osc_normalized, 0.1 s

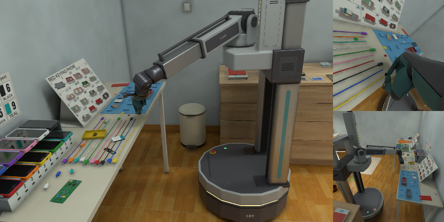R 606 365 830, 0 0 -100, 42 -91 0, 0, tips 18 38 104, 19 55 104, 7 32 73, -8 29 66, -17 30 59. Base. Camera 323 1641 1405, 10 -91 -40, -99 -8 -7

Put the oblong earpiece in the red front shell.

[0.003, -0.140, 0.004, 0.002, 0.013, -0.050, 1.00, 0.000, 0.000, 0.000, 0.000, 0.000, 0.000, 0.000, 0.000, 0.000, 0.000, 0.000, 0.000, 0.000, 0.000, 0.000, 0.000, 0.000, 0.000]
